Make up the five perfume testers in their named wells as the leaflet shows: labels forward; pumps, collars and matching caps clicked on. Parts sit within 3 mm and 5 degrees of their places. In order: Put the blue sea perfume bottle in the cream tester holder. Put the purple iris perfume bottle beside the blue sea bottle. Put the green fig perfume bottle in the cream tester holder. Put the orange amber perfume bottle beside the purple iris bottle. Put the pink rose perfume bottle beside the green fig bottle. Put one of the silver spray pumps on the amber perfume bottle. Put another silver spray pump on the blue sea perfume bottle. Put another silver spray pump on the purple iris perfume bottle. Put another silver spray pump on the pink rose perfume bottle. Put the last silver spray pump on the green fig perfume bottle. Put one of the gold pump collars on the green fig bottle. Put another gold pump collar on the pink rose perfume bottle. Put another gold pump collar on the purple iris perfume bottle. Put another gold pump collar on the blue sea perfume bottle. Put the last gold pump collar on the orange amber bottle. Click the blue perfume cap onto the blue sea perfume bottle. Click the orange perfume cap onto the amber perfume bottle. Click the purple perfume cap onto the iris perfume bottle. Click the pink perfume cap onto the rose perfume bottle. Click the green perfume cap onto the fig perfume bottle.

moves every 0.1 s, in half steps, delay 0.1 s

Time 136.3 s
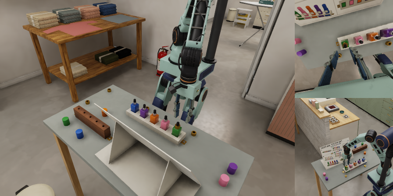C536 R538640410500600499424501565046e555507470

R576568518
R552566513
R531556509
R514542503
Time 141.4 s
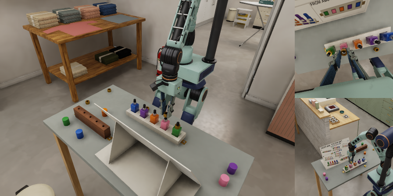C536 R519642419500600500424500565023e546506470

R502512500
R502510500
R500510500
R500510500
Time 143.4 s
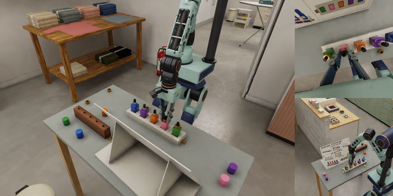C536 R519652419500600500424500565024e545510465

hold
hold
R500498500
R500498500500500500523
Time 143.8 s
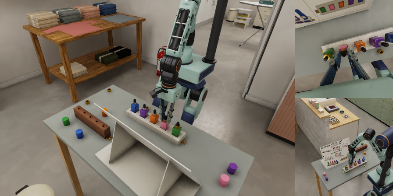C536 R519651419500600500424500565023e545510465

hold
hold
hold
R500494502
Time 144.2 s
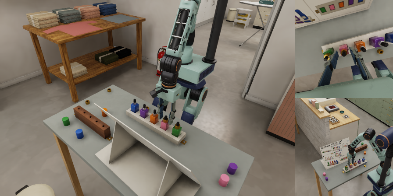C536 R519651419500600500424500565046e545510465

R500478502
R499458504
R496438511
R486438528
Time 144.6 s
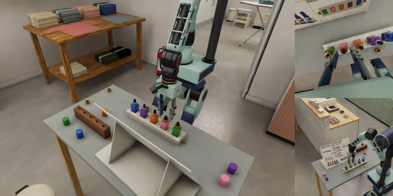C536 R519644420500600500424500565046e546508468

R470470557
R456506581
R453526586
R455534587
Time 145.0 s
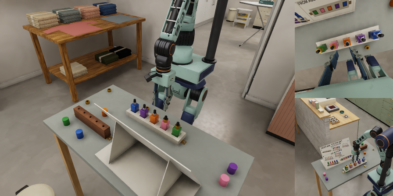C536 R512640433500600499424501565046e544502479

R457536587
R455540587
R456542583
R461546576
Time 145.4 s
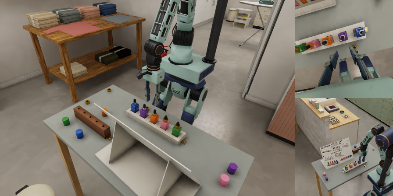C536 R504647450501600499424501565046e536501482

R475548552
R486546530
R494536511
R497524503
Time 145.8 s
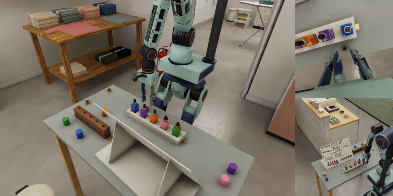C536 R498658462501600500424501565046e525505479

R498514500
hold
R500502500
hold
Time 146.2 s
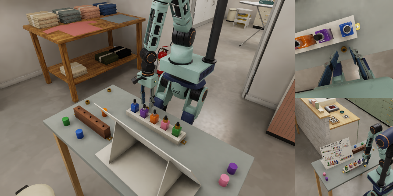C536 R498661463500600500424500565046e521507477

hold
R500512500
R500522500
R500528500
R500528500
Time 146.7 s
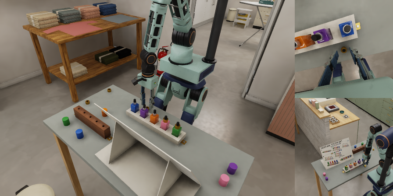C536 R498664463500600500424500565046e519509476

R500522500
R500514500
hold
hold
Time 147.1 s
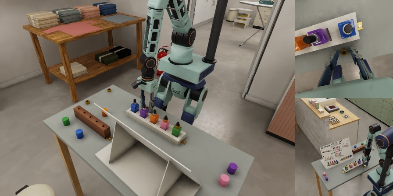C536 R498668463500600500424500565046e514512473

hold
R500500500500500500466
hold
hold
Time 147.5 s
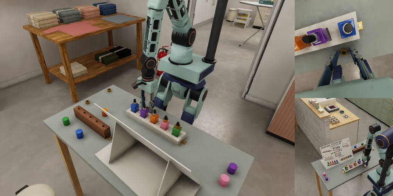C536 R498669463500600500424500565042e514513473

hold
hold
hold
hold
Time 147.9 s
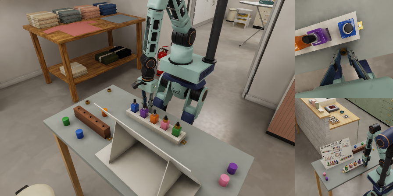C536 R498669463500600500424500565024e514513473

hold
R500490500
R500470500
R499448496
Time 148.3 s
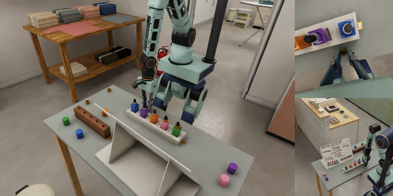C536 R498667463500600500424500565024e515512474

R499430487
R496420472
R493418458
R490422443
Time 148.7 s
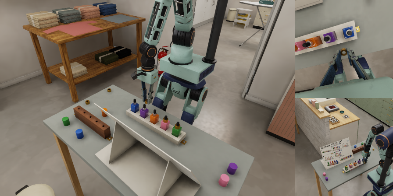C536 R497653460500600499424501565024e528503481

R486428430
R488452432e521500490
R489484445
R493510464
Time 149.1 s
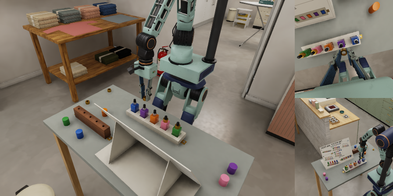C536 R494638445500600500424500565024e536501484

R497520485
R498518498
R500512500
hold
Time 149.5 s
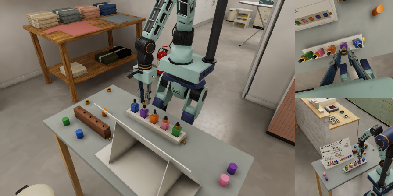C536 R494642442500600500424500565024e535503479

R500502500
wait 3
R500502500
R500506502
R500510502
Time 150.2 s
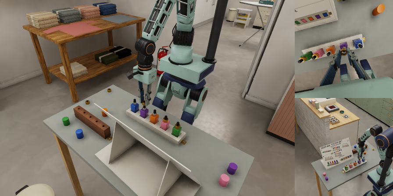C536 R494642442500600500424500565024e535503478

R500510502
R500510500
R500510500
R500510500
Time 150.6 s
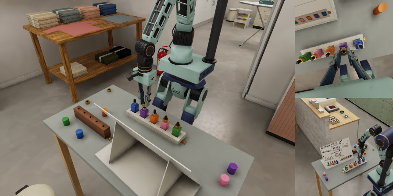C536 R494644442500600500424500565024e534504477

R500510500
R500512500
R500512500
R500510500
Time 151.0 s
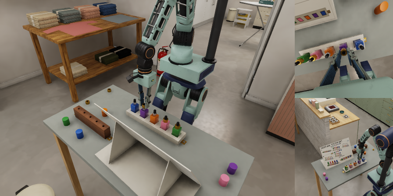C536 R494647442500600500424500565024e533505475

R500510500
R500510500
R500510500
R500510500
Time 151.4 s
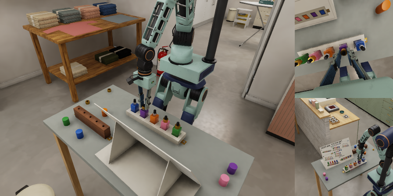C536 R494649442500600500424500565024e532506474

R500510502
R500510500
R500510500
R500514500
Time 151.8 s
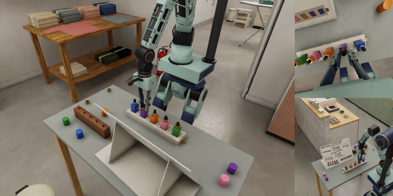C536 R494651442500600500424500565024e531507472

R500518500
R500522500
R500526500
R500500500
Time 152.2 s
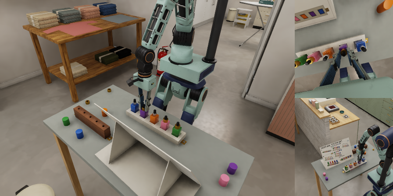C536 R494652442500600499424500565024e530507472

hold
hold
hold
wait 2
R500498500500500500522
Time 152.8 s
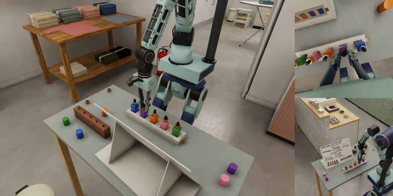C536 R493652442500600500424500565023e530507472

hold
hold
hold
hold
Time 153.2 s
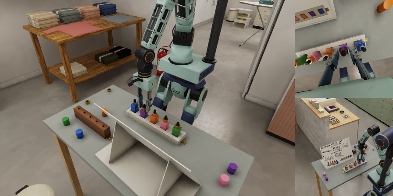C536 R494651442500600500424500565046e530507472

hold
R500490500
R500472500
R497450503
